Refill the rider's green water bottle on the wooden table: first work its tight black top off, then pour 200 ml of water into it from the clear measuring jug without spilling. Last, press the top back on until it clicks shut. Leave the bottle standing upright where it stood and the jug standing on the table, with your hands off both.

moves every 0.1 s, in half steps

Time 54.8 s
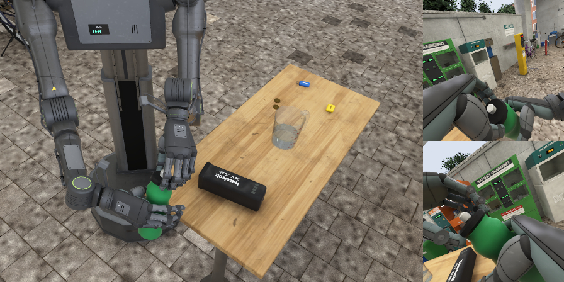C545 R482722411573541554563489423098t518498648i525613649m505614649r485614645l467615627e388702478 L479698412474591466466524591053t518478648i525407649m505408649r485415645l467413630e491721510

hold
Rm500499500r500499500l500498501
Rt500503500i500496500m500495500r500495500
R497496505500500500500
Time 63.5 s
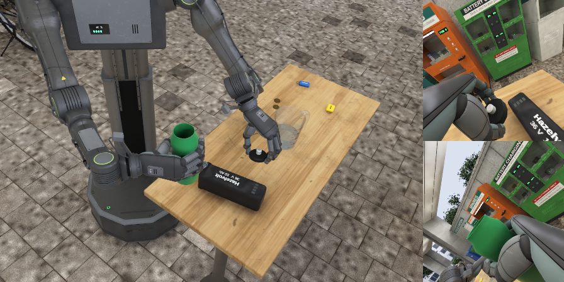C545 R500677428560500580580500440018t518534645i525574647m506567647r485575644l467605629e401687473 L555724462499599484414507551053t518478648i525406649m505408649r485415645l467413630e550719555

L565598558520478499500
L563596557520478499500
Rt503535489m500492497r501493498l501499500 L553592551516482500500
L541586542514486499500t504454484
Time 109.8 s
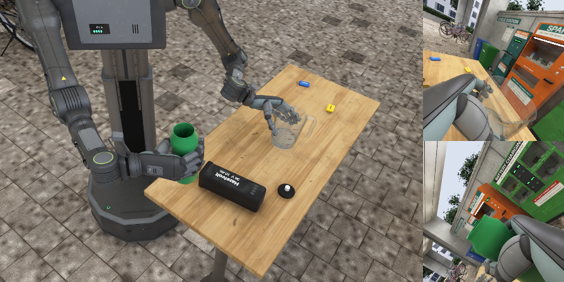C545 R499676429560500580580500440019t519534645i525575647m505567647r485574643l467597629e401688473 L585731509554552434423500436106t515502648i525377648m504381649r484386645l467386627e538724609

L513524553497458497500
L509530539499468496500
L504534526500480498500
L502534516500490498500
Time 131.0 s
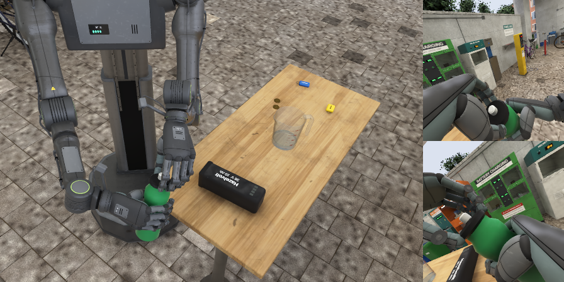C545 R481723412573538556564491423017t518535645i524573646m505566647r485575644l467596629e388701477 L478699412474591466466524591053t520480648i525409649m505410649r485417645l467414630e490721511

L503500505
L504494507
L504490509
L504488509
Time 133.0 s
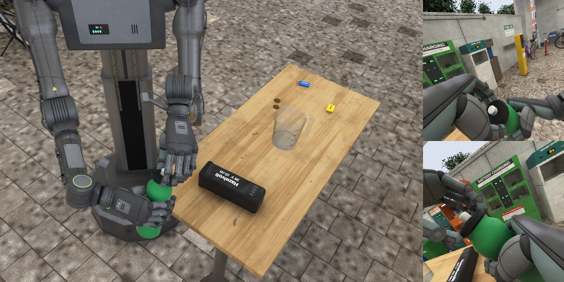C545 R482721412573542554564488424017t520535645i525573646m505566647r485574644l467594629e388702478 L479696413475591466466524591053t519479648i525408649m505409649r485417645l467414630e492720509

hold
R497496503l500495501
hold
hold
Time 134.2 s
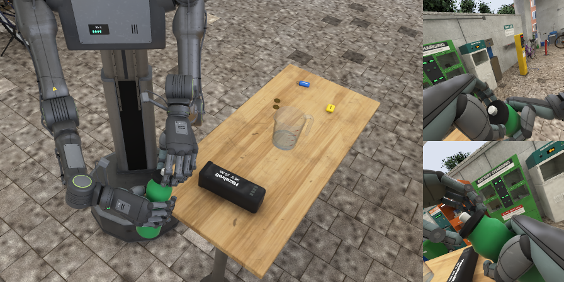C545 R482721412573541555564489424024t520530645i524575646m505568647r485576644l468596629e388702478 L479696413475591466466524591053t519479648i525408649m505409649r485417645l467414630e492720509

Rt499495501i500509502m500510501r500507500l500505500
Rt498488502i500517503m500519502r500514501l500510500
Rt498481502i501524503m500520502r500515501l499517497
Rt499482501m500520501r500516500l500509499
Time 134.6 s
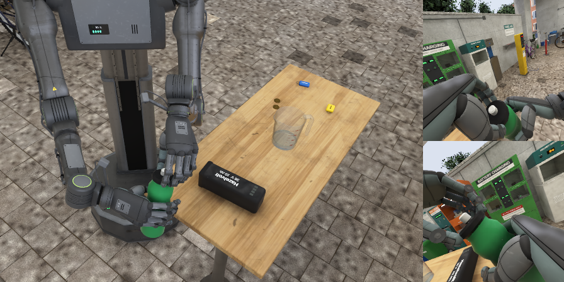C545 R482721412573541554564489424059t518515648i525597649m505588649r485591645l467610628e388702478 L479696413475591467466524591053t519479648i525408649m504410649r485417645l467414630e492720509

Rt500487500i500512500m500516500r500514500l500506499
Rt500490500i500508500m500514500r500513500l500504499
Rt500491500i500509500m500512500r500512500l500505498
Rt500490500i500510500m500511500r500511500l500509496
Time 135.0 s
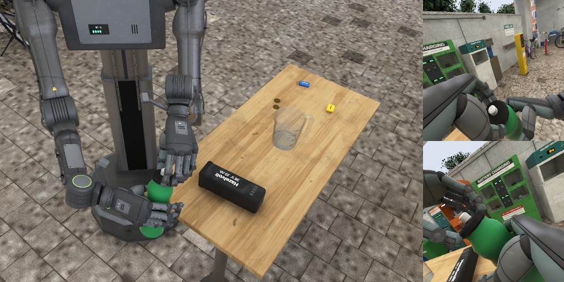C545 R482721412573541554564489424088t518501648i525609649m505606649r485608645l467616626e388702478 L479696413475591467466524591053t519479648i525408649m504410649r485417645l467414630e492720509

Rt500489501i500511500m500511500r500511500l500508496
Rt500489500i500511500m500511500r500511500
Rt500492499i500506500m500511500r500510500
Ri500505499m500509500r500509500
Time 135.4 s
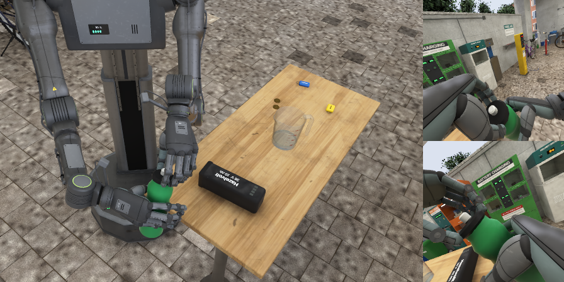C545 R482721412573541554564489424114t518489647i525621650m505621649r485621645l467623622e388702478 L479696413475591467466524591053t519479648i525408649m504410649r485417645l467414630e492720509

Rm500506500
hold
Rt500499500
hold
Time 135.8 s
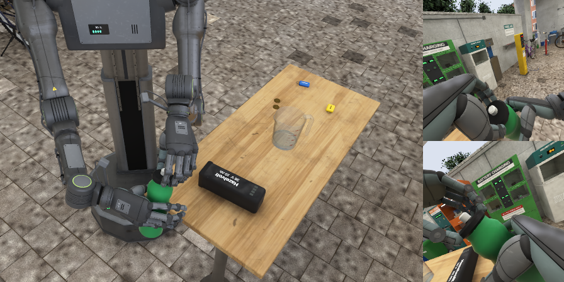C545 R482721412573541554564489424114t518487647i525623649m505625649r485625645l467623622e388702478 L479696413475591467466524591053t519479648i525408649m504410649r485417645l467414630e492720509

hold
hold
hold
hold
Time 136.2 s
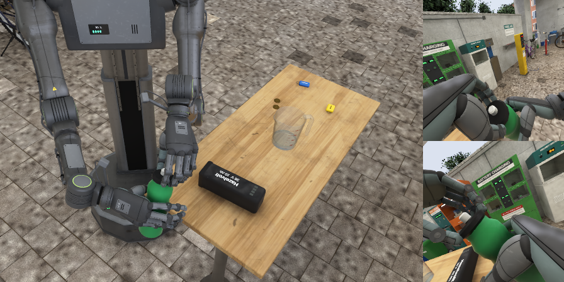C545 R482721412573541554564489424114t518487647i525623649m505625649r485625645l467623622e388702478 L479696413475591467466524591053t519479648i525408649m504410649r485417645l467414630e492720509

hold
R499498504
Lt506452484m501518495
hold
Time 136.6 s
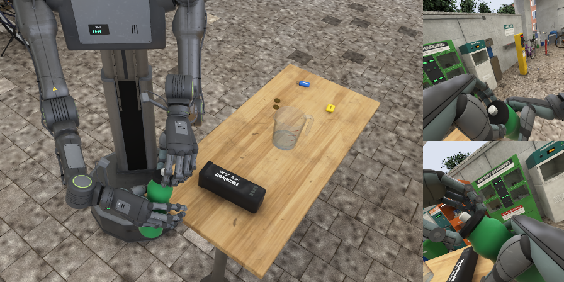C545 R482721412573541554564489424114t518487647i525623649m505625649r485625645l467623622e388702478 L479696413475591467466524591053t519479648i525408649m505410649r485417645l467414630e492720509

R499496504
hold
hold
R484490494
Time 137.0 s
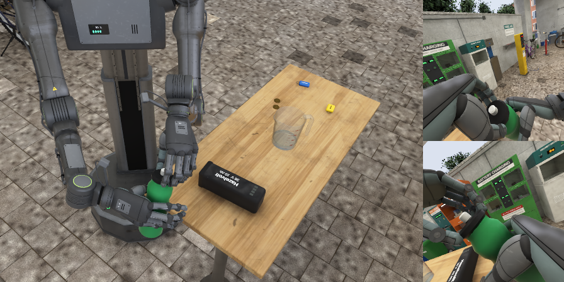C545 R482721412573541554564489424114t518487647i525623649m505625649r485625645l467623622e389702478 L479696413475591467466524591053t521479648i525408649m505410649r485417645l467414630e492720509

R468484479
R441468459
R419456445
R407446436
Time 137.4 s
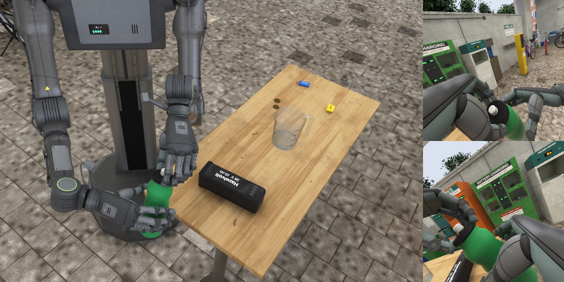C545 R473716405573542554563489424114t518487647i525623649m505625649r485625645l467623622e384699474 L479696413475591467466524591053t521479648i525408649m505410649r485417645l467414630e492720509

R404446434 L499496504t503452484
R422452447 L507496511496502499500
R442464462 L520496522493506497500
R469478483 L541498542486512495500
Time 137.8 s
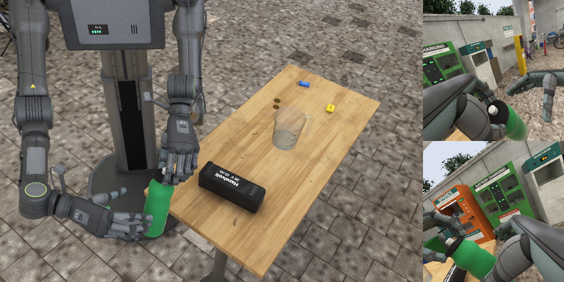C545 R461710396573541555564489424114t518487647i525623649m505625649r485625645l467623622e376691466 L480696414475591466467526591053t520479648i525408649m505410649r485417645l467414630e494721511

R486488495 L561498557482516492500
L575496575479518489500
L581492581478520487500
L582488585478520487500
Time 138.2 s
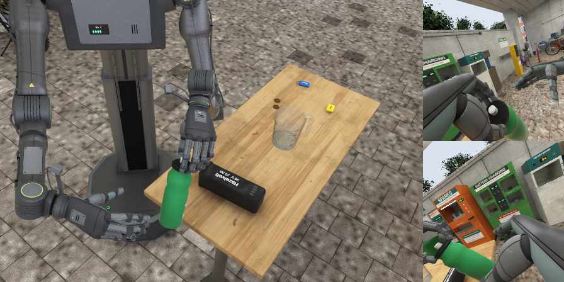C545 R459708394573541554564489424114t518487647i525623649m505625649r485625645l467623622e375690464 L494696426478588457480539590053t520479648i525408649m505410649r485417645l467414630e512725523

L582486585480518486500
L582482585484516485500
L580480584488512482500
L579476582490510482500
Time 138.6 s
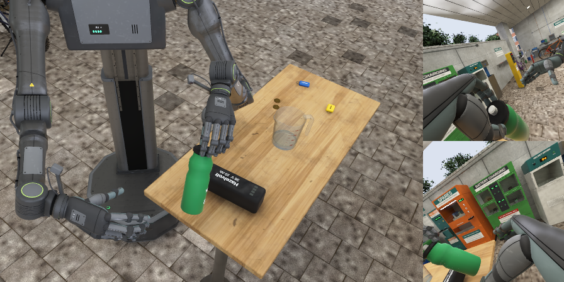C545 R459708394573541554564489424114t518487647i525623649m505625649r485625645l467623622e375689464 L509693440482585451492548587053t520479648i525408649m505410649r485417645l467414630e540722542

L577474580491508481500
L569472576496510482500
L562470572498510482500
L551470566503512485500
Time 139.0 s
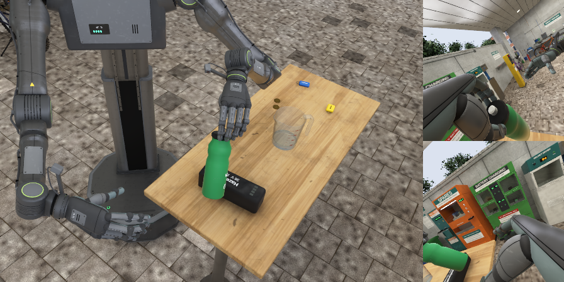C545 R459708395573541554564489424114t518487647i525623649m505625649r485625645l467623622e375689464 L522689453489586450502550586053t520479648i525408649m505410649r485417645l467414630e566706560

L543468562505516486500
L536468557510518489500
L534470556512520491500
L533474554517520492500
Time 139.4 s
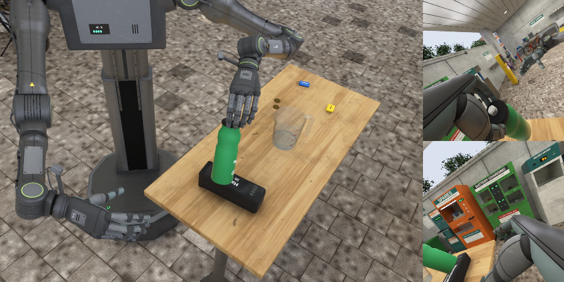C545 R459708395573541555564489424114t518487647i525623649m505625649r485625645l467623622e375689464 L529685463490590457515544588053t520479648i525408649m505410649r485417645l467414630e584680574

L536480555521520493500
L541492558527520492500
L546506563531518491500
L551528566532516488500
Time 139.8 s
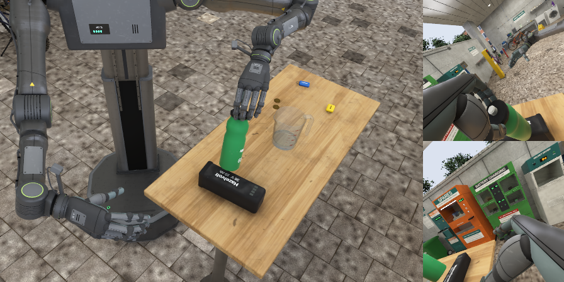C545 R459708395573541555564489424114t518487647i525623649m505625649r485625645l467623622e375689464 L535685472490595471526531591053t520479648i525408649m505410649r485417645l467414630e592648584

L553546566532512488500
L553560566530510487500
L554568563528508487500
L548566556524506490500
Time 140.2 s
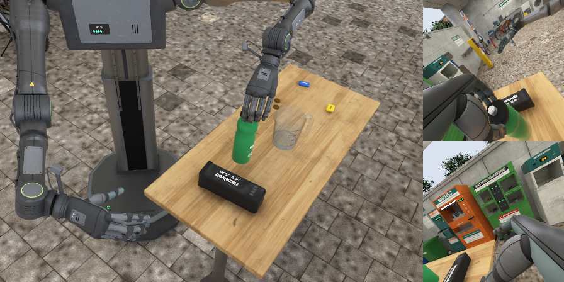C545 R459708395573541554564489424114t518487647i525623649m505625649r485625645l467623622e375689464 L545695483496599489534512593053t520479648i525408649m505410649r485417645l467414630e593633589

L541560550520506491500
L527550537515504494500
L516540523
L505532511
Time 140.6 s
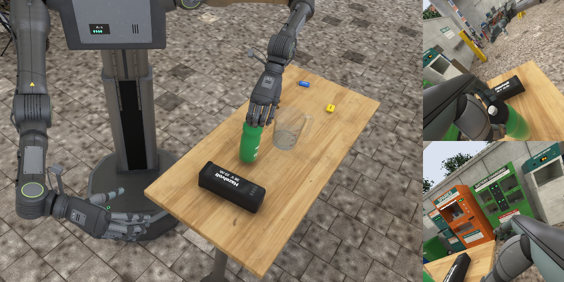C545 R459708395573542554564489424114t518487647i525623649m505625649r485625645l467623622e375689464 L551705490499600499537501593053t520479648i525408649m505410649r485417645l467414630e592637592

L499526506501500498500
L497518505
L499510502
L499504502
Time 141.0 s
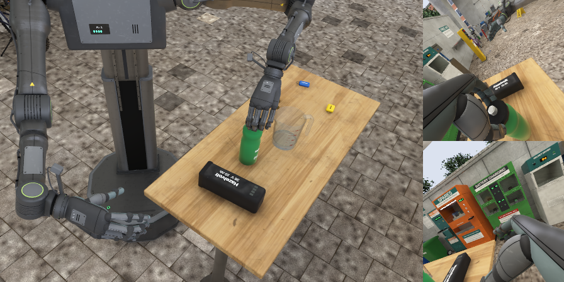C545 R459708395573542554564489424114t518487647i525623649m505625649r485625645l467623622e375689464 L551710490500600500537500593053t520479648i525408649m505410649r485417645l467414630e592646593

hold
L497498505
hold
hold
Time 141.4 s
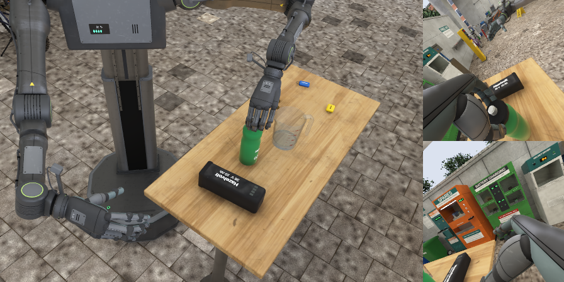C545 R459708395573541554564489424114t518487647i525623649m505625649r485625645l467623622e375689464 L551710490500600500537500593053t520479648i525408649m505410649r485417645l467414630e592647593

L499500502t502461489i499524495m500515496
Lt500485498i500509499m500506499
Lt500501500i500499500m500499500
Lr500499500l500499500
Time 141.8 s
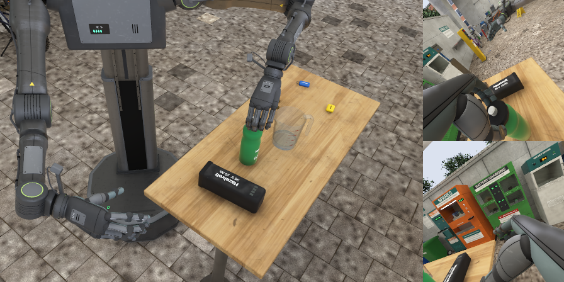C545 R459708395573542554564489424114t518487647i525623649m505625649r485625645l467623622e375689464 L551710490500600500537500593055t520481648i525407649m504409650r485417645l467414630e592647593

Li500499500m500499500r500498500l500498500
Lt500499500i500499500m500499500
Lt500501500i500497500m500497500r500497500l500497500
Lt500505500i500493500m500493500r500492500l500492500
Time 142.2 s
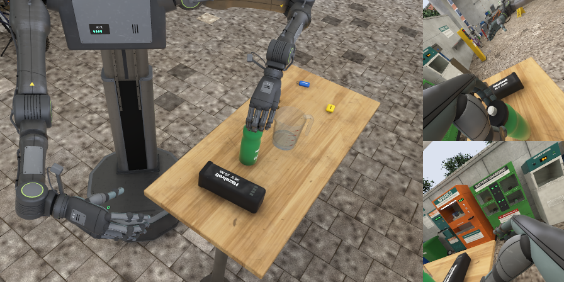C545 R459708395573542554564489424114t518487647i525623649m505625649r485625645l467623622e375689464 L551711490500600500537500593060t519483648i525404649m504406650r485414645l467411630e592647593

Lt499509500i500491500m500492500r500486500l501488500
Lt499511500i500491500m500491500r500485500l500485500
Lt499509500i500491500m500490500r500486500l501489500
Lr500491500l501494500
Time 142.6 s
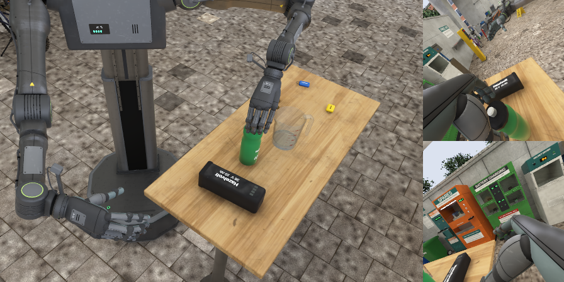C545 R459708395573541554564489424114t518487647i525623649m505625649r485625645l467623622e375689464 L551711490500600500537500593084t518495648i525392650m504394650r485396645l467394630e592647593

Lm500497500
Li500500499l500497499
Li500502500
Lt500499500i500502500
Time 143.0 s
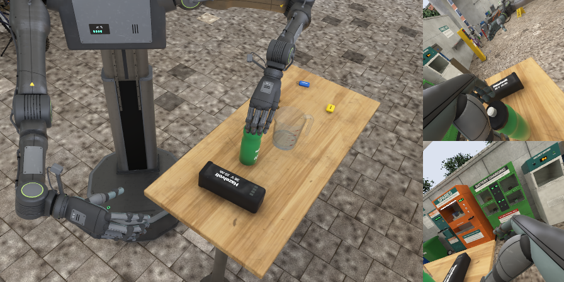C545 R459708395573542554564489424114t518487647i525623649m505625649r485625645l467623622e375689464 L551711490500600500537500593086t518496648i525392649m504393650r485393645l468391629e592647593

hold
hold
L497480505t500503500i500497500m500497499r500496500l500497499
L497462505t500507500i500493500m500493499r500492500l500494497
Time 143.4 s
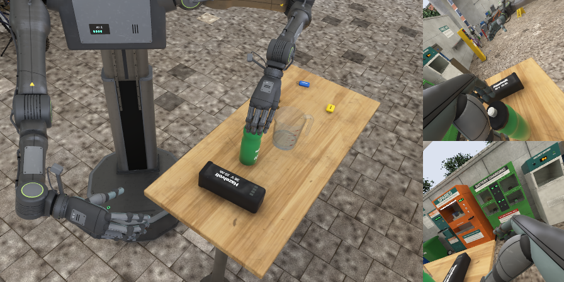C545 R459708395573542554564489424114t518487647i525623649m505625649r485625645l467623622e375689464 L551709490500600500537500593088t518497648i525391649m504392649r485391645l467390628e592646593

L497448505t500510500i500490500m500490500r500490500l499492496
L497442503t500511500i500491500m500489500r500489500l499491496
L497442503t500511499i500493500m500489500r500490500l500492496
L499442504i500493499r500492500l499492496
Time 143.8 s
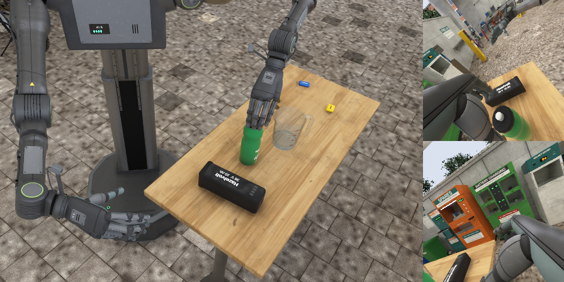C545 R459708395573541555564489424114t518487647i525623649m505625649r485625645l467623622e375689464 L551700490500600500537500593114t518511647i525379649m504378649r485377645l467381625e592627591

L499452504l500495497
L497464503e469352458
L497478503e476404467
L497488505e485450479
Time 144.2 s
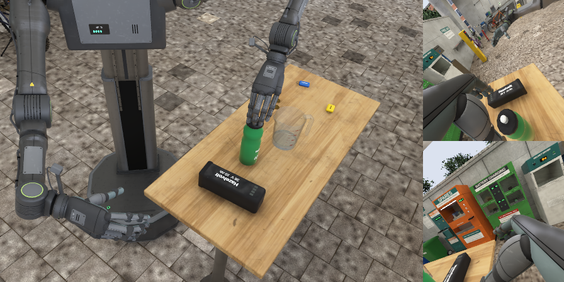C545 R459708395573541555564489424114t518487647i525623649m505625649r485625645l467623622e375689464 L551695489500600500537500593114t518513647i525376648m504376649r485374645l467377622e588602585

Le497488495
Ll500500501
hold
hold
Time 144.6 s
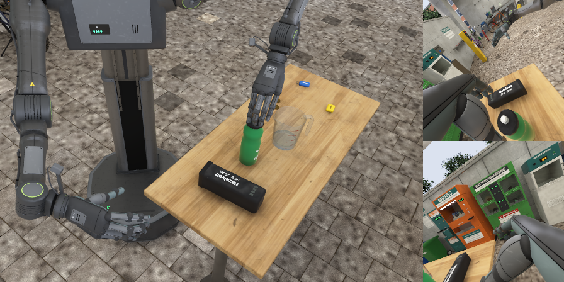C545 R459708395573542554564489424114t518487647i525623649m505625649r485625645l467623622e375689464 L551695489500600500537500593114t518513647i525376648m504376649r485374645l467378623e587601584

hold
hold
Ll499498499
L496490507
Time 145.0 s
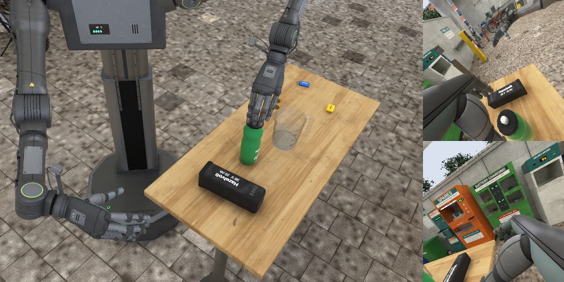C545 R459709395573541554564489424114t518487647i525623649m505625649r485625645l467623622e375689464 L551695489500600500537500593114t518513647i525376648m504376649r485374645l467378623e587601584

L490482502499500502500
L480468494497498505500
L468450485494496510500
L454432478493494512500e500496502
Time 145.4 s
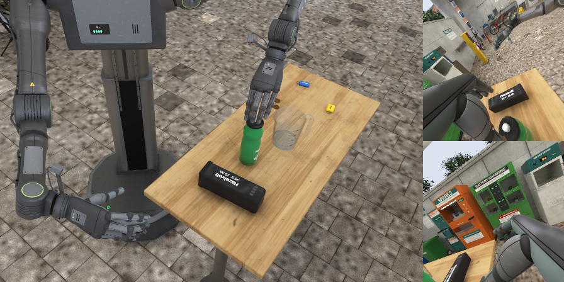C545 R459708395573542554564489424114t518487647i525623649m505625649r485625645l467623622e375689464 L548691487498600499536502593114t518513647i525376648m504376649r485374645l466377622e587599583

L445418476492494516500e503508505
L443414479492494516500e500498502
L444416482492494516500e503506503
L452426489493494514500e505516503
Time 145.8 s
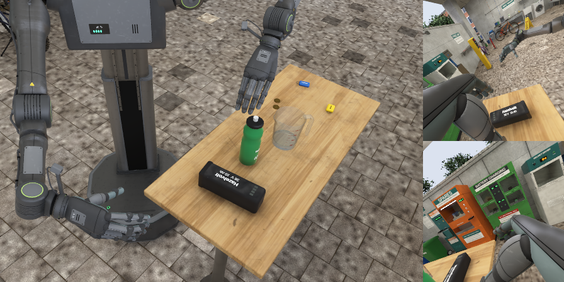C545 R459708395573541554564489424114t518487647i525623649m505625649r485625645l467623622e375689464 L539678482489599494532510594114t518513647i525376648m504376649r485374645l466377622e586598583

L462444495495496512500
L475462500496498507500
hold
L495490505499500502500
